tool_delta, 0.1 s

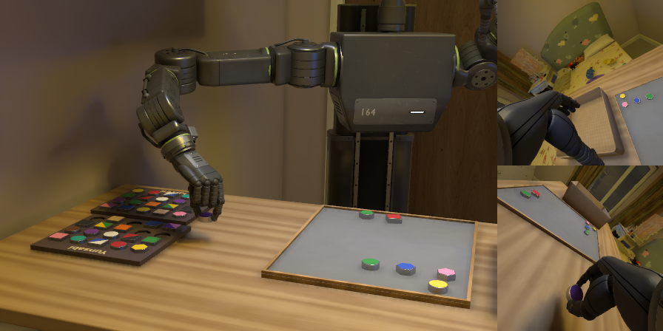R -76 359 1154, 1 100 0, 80 0 -59, 15, tips 13 20 104, 13 58 106, 5 37 56, -8 35 49, -18 34 45. L 422 42 1145, 0 100 0, -5 0 100, 81, tips 13 10 103, 18 -89 104, 3 -90 105, -11 -90 102, -24 -88 86. Base. Camera 415, 0 23 97, 100 -1 0

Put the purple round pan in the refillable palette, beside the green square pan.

R466454502501500504485t501506498i501494499m500500500r500500500l500500500
